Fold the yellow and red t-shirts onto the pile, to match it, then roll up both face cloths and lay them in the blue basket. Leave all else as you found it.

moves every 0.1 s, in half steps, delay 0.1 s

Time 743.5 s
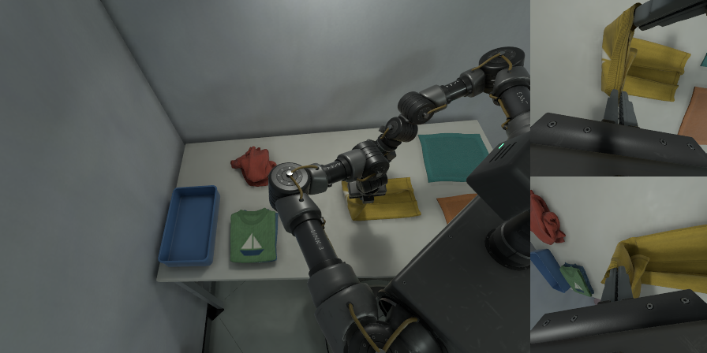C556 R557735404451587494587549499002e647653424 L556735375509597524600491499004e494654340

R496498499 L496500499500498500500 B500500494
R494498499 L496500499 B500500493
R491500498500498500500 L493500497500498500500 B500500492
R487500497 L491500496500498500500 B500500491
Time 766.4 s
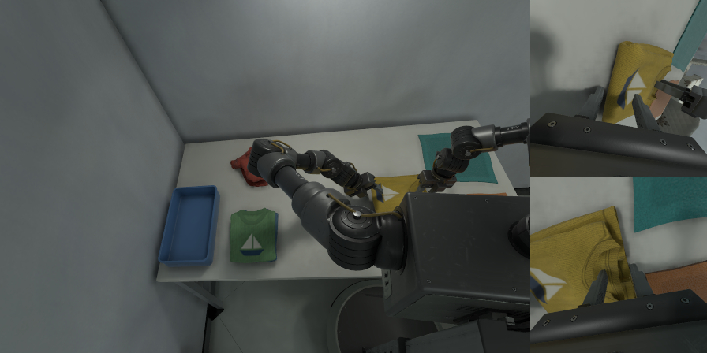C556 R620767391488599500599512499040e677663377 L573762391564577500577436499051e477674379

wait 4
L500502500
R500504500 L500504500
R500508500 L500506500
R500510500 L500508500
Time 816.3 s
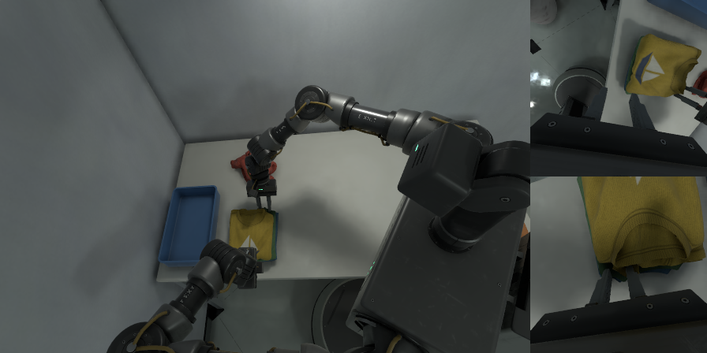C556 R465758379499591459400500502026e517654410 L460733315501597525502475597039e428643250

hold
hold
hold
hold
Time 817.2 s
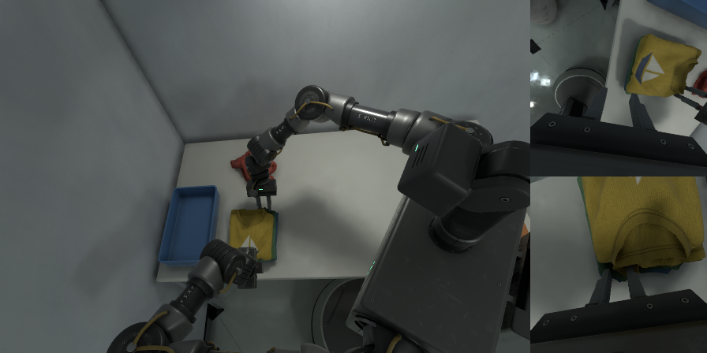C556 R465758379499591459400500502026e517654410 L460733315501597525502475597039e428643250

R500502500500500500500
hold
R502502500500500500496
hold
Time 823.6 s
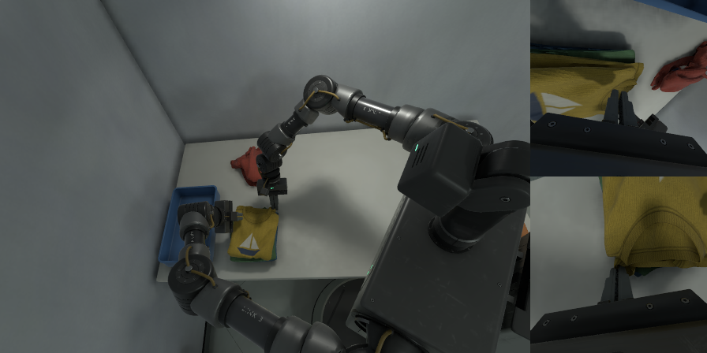C556 R475758380499592460400500502002e524653418 L443746368536585539502458591004e440661286

L499512516
hold
hold
hold
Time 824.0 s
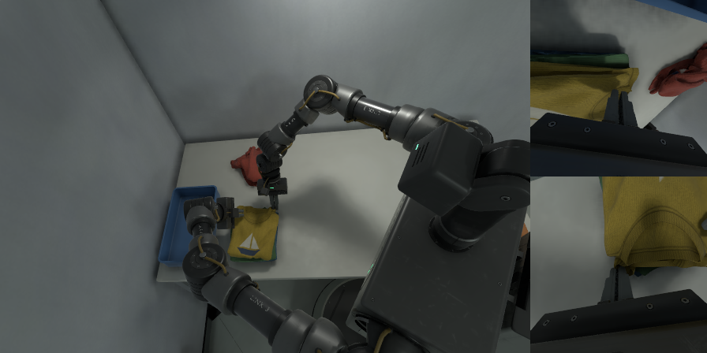C556 R475758380499592460400500502002e524653418 L443750373535585539502458591004e445664294

hold
L500500502
hold
L498500498
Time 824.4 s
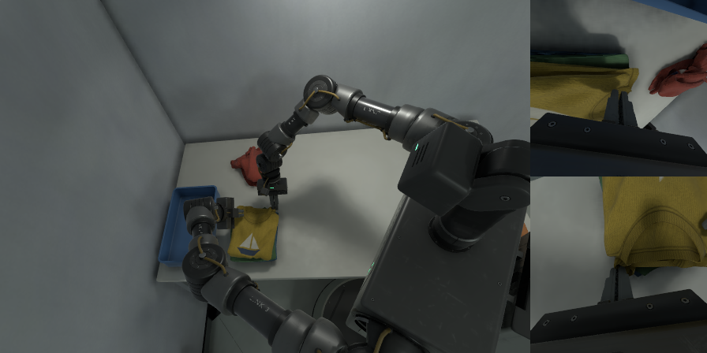C556 R475758380499591460400500502002e524653418 L443750374535585539502457591004e445664294

hold
hold
hold
L502502500
L502508500
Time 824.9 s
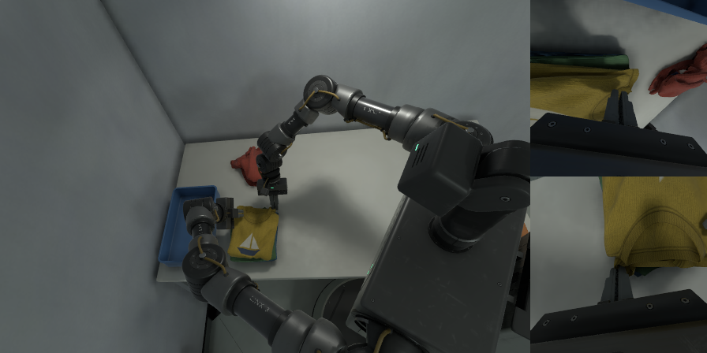C556 R475758380499592460400500502002e524653418 L442750373535585539502457590004e445664294

L502512500
L500512500
L500512502
L500512502
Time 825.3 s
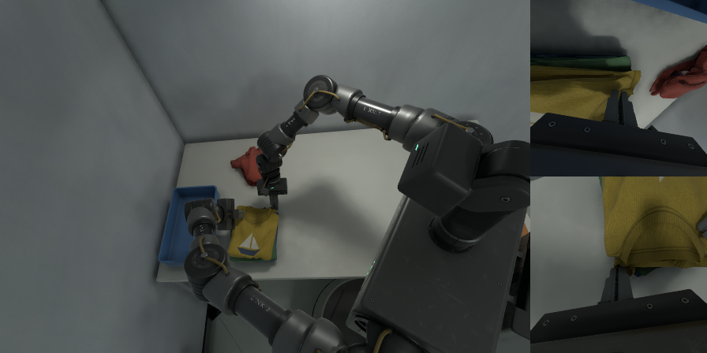C556 R475758380499592460400500502002e524653418 L443752373535585539502458591004e446666294

L502512500
L502512500
L502512500
L502512500
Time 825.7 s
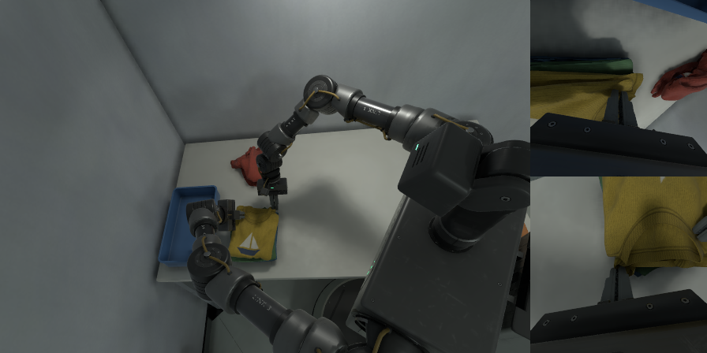C556 R475758380499592460400500502002e524653418 L443755373535585539502457590004e447667295

L502514500498498500500
L500498500500500500500
hold
L500500500500500500500
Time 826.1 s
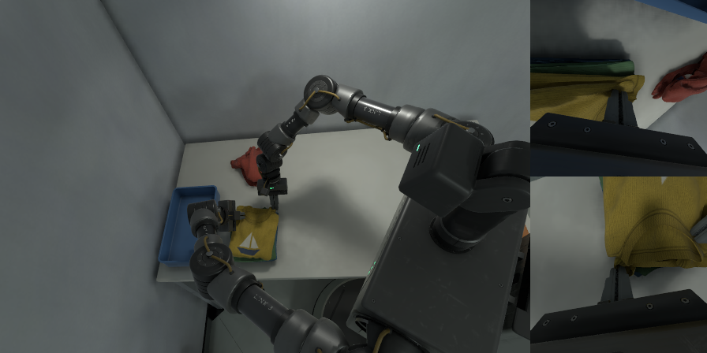C556 R475758380499592460400500502002e524653418 L443755373535585539501458591004e447668295

hold
hold
hold
hold
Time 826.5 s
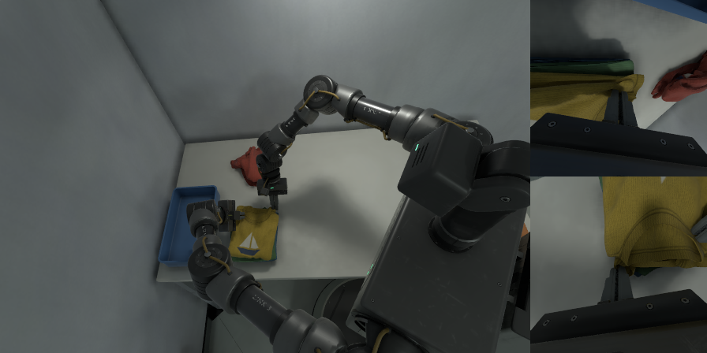C556 R475758380499592460400500502002e524653418 L443755373535585539501458591004e447668295

hold
L498500498
L493500497
L491502496
L489502496
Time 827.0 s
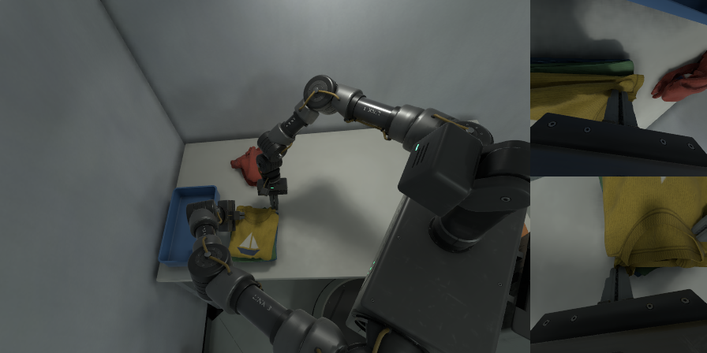C556 R475758380499592460400500502002e524653418 L442755373535585539501458591004e447668295

L487502497
L487500497
L487500497
L487500497
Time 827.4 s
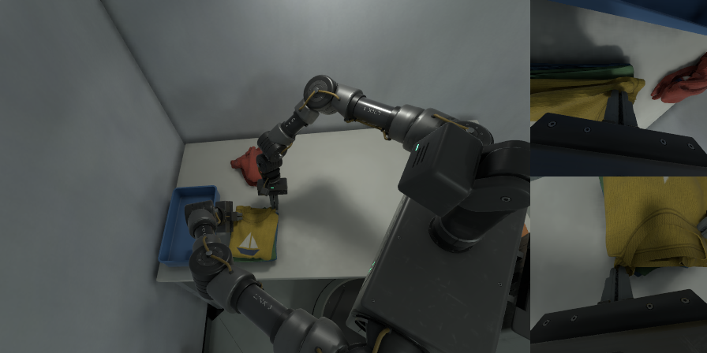C556 R475758380499592460400500502002e524653418 L440755373535585539501457591004e447668296

L487502497
L487502495
L491502496
hold
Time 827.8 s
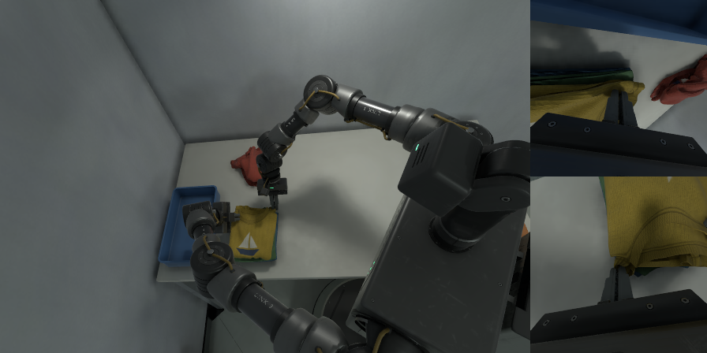C556 R475758380499592460400500502002e524653418 L438755372535585539501457590004e448668296

hold
L500500500
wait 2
R498500500500500500510 L500498500
R498500500500500500509 L500494500
R498498500 L500490500498500500500
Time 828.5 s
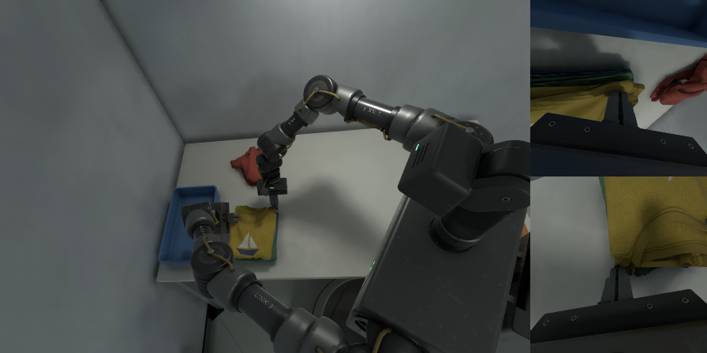C556 R475758380499592460400500502002e524653418 L437755372535585539501458591004e448668296

R498498500500500500512 L500488500498500500504
R498496502 L500484500
R499498504500500500506 L500482500500500500507
R500494508 L499480496
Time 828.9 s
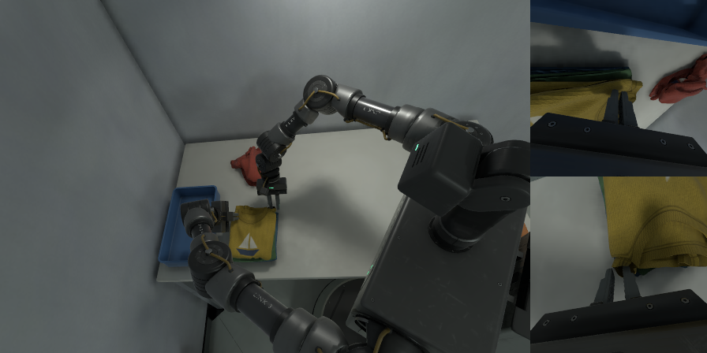C556 R474757380499591460400500502017e524653418 L437753372535585539501458591010e447666296

R501492514 L500478492500500500504
R503484522 L501474487
R504482528500500500503 L501470484500500500505
R503476532 L500468480
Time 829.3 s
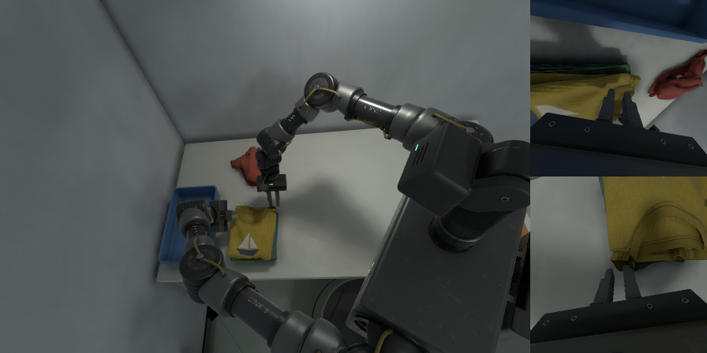C556 R474755384499592460400500502020e525652419 L437748370535586539501458591020e444663293

R503474534500500500503 L499466478500502502503
R503472534508508498500 L501468475497506507500
R505470536515518495503 L502466473493508514504
R507466533519524494500e513468514 L508466472491510516500
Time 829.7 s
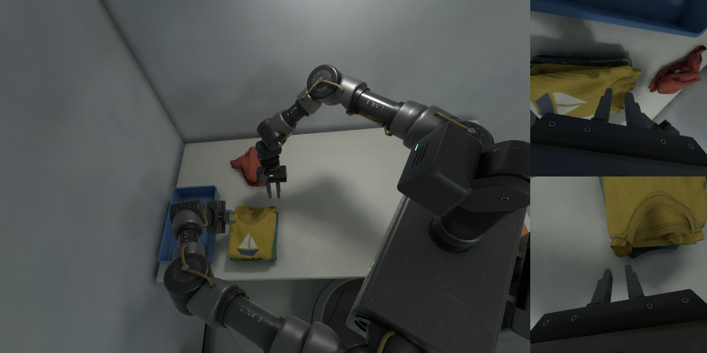C556 R475750390498593462400501505026e527647421 L437742365533587537505459591027e439658286

R510460537519526494504e520474518 L514464468490512519503
R512456536519526494500 L518464468490512519500
R512452538519524494503 L522462467490512519503
R514448538521524494500 L527462462492512518500
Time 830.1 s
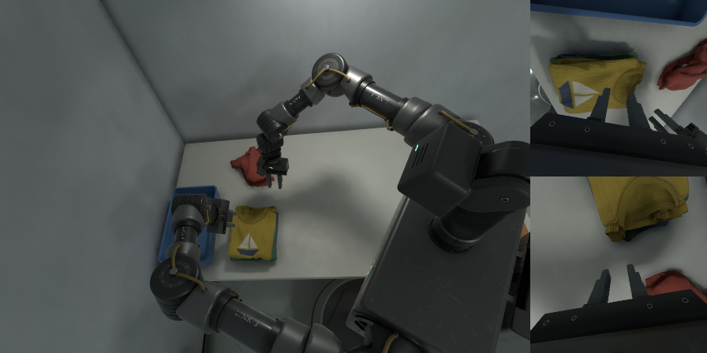C556 R477742398497597475403503523033e531641424 L440735359524593529516467593033e436649282

R516442537521524494503 L531460461492512518504
R518438537519524494500 L534460458491512516500
R519434541519526494504 L538458457489512517503
R521432541519524494500 L542456456490512519500
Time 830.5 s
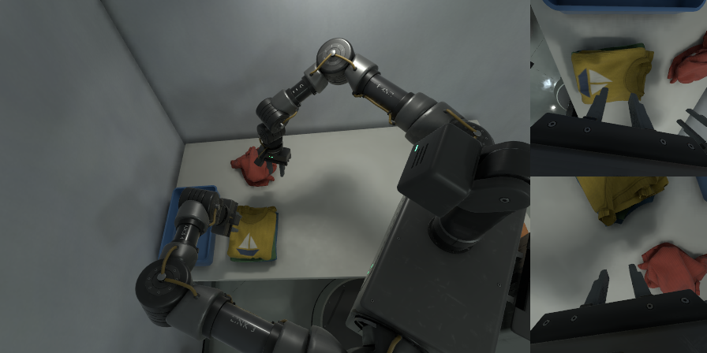C556 R480731405498599489408502539040e534631426 L446727351514597522527475593040e435640278

R520432539519524494500 L540456459490512519500
R516454525 L526472470
R506480509506506499500
R500498502
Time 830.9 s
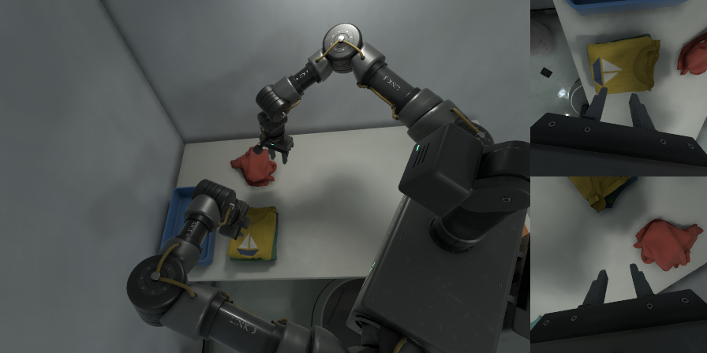C556 R484720412500600499414500551040e536622426 L452720344505599516535483592040e435632277

hold
hold
L502498500
hold
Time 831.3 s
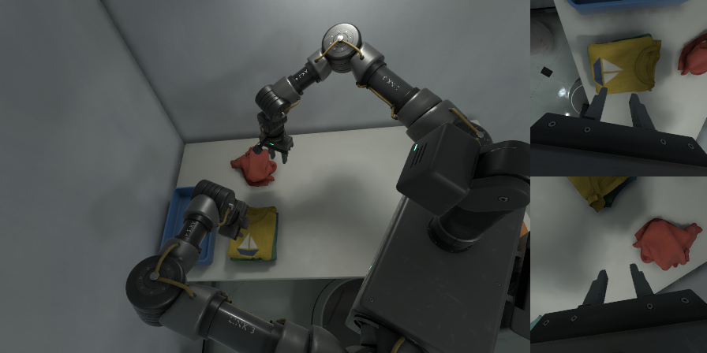C556 R483720412500600500414500551040e537622426 L452720345506599516535483592040e435632277

R502500498 L502496498e502490502
L502498498
hold
hold
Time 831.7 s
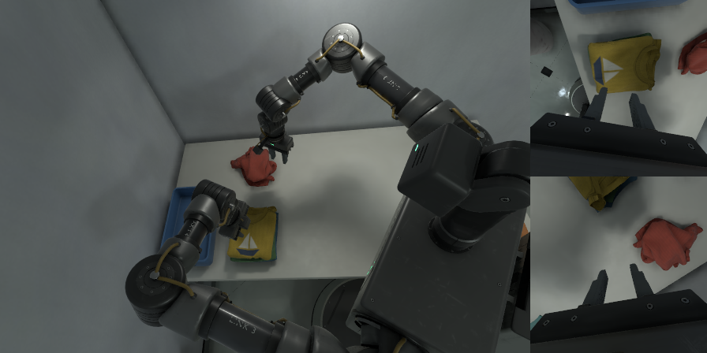C556 R484720412500600500414500551040e537622426 L453720344506599516535483592040e435631277

hold
R491514498499516504497
R483528497500530508500
R477538497500538510500
R477536499501538512497
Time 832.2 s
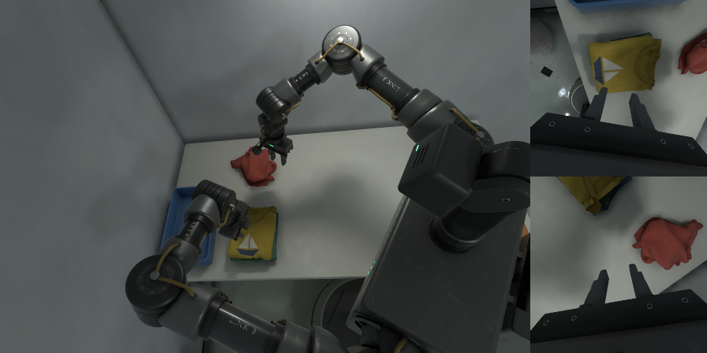C556 R482722411498600500420498559037e536624426 L453720344506599516535483592040e435631277

R479536498501538512500
R481536498501538512500
R479538498499538513500
R480538500499538513496
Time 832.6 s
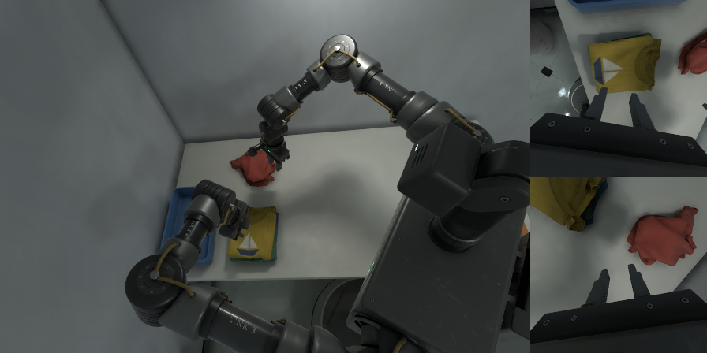C556 R478730411490599502438492578034e536631427 L453720344506599516535483592040e435631277

R480538502501538512500
R482536500501538512500
R482536500501538512500
R484538501500538510496
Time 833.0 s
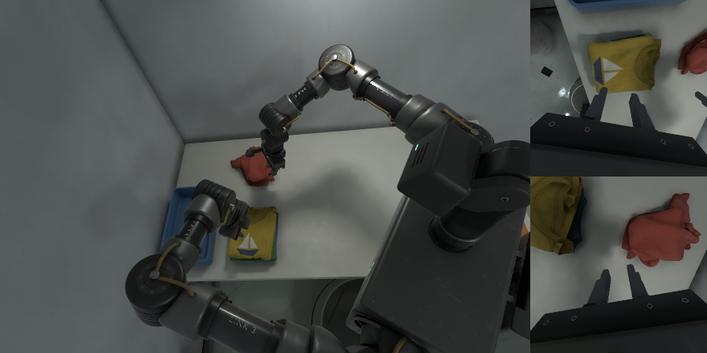C556 R474737411483598505462489592030e535639428 L453720344506599516535483592040e435631277

R484538501500538510500
R484538501501538512500
R484538501501538512500
R486538501500536510497e490532490
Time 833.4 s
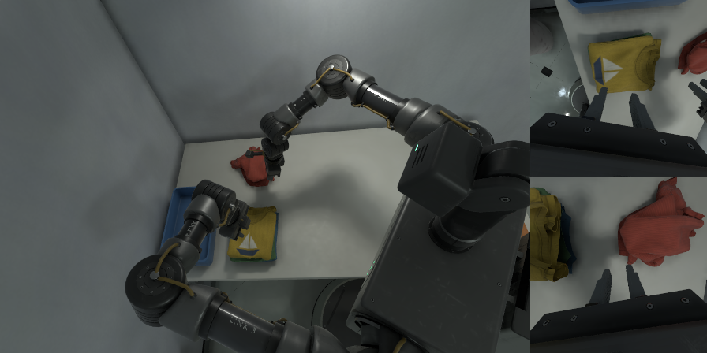C556 R470745411478597510488487598026e534647427 L453720344506599516535483592040e435631277

R486538503500524508500e490526490
R488538502e489528488 L500500500
R489540504
R489538504
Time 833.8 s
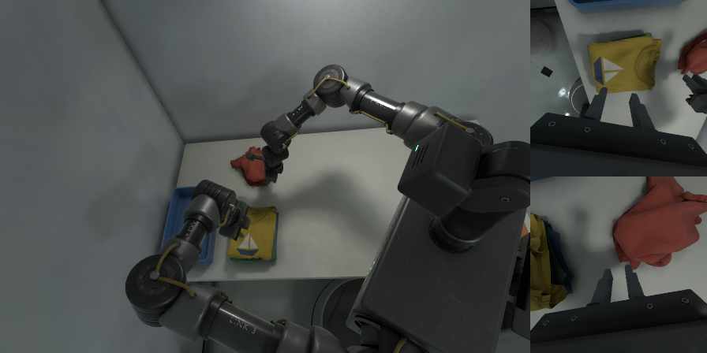C556 R468753412475596514506487599023e532653425 L453720344506599516535483592040e435631277

R491542506
R491538506
R495524503
hold
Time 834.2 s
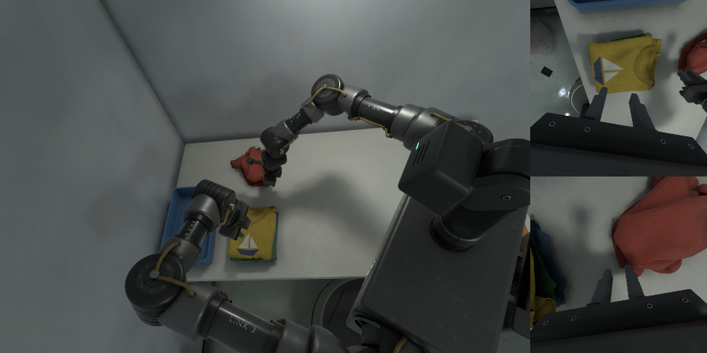C556 R465761413475596514505487599023e530659422 L453720344506599516535483592040e435630277

hold
hold
hold
hold
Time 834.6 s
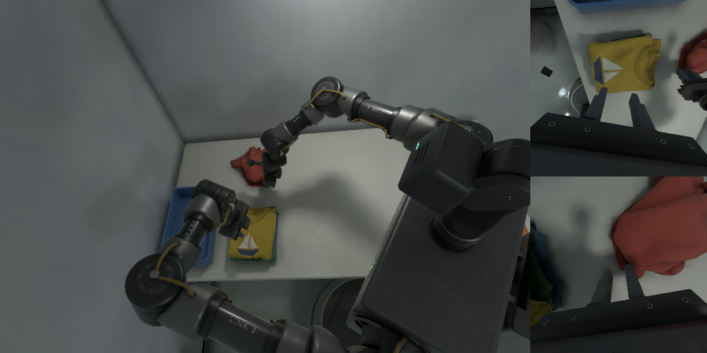C556 R465762413474596514505487599023e530660422 L453720344506599516535483592040e435630277

R498498500
hold
R498498500
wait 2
R498502500
R498506502
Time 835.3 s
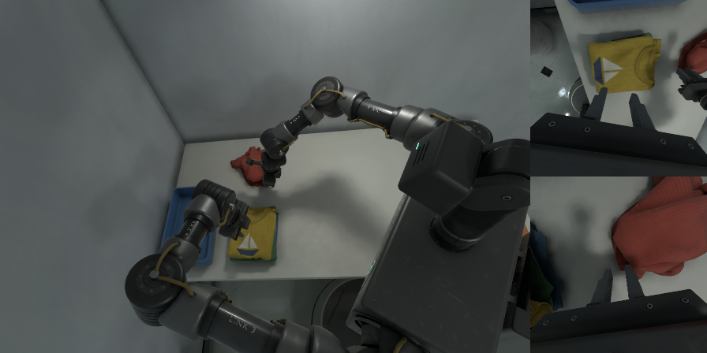C556 R465762413474596514505487599023e530659422 L453720344506599516535483592040e435630277

R497510505
R497512505
R497512505
R497512505
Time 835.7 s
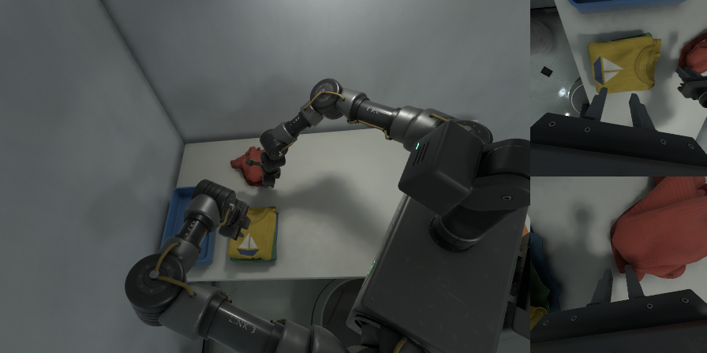C556 R464764414474596514505487599023e529661421 L453720344506599516535483592040e435630277

R497512505
R498512502
R500512502
R500510500
